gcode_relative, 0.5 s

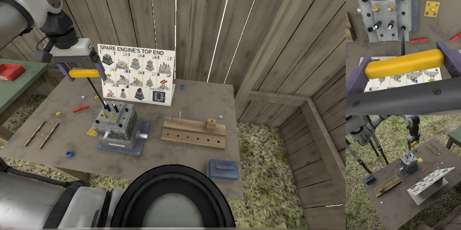R 648 290 355, 1 -1 -100, -3 100 -1, 99. Base. Head 0 54. Camera 243 0 694, 59 0 -81, 0 -100 0

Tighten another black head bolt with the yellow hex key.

G91 G1 X0.3 Y0.5 Z-0.5 A0.0 B0.6 C63.5 S89.2
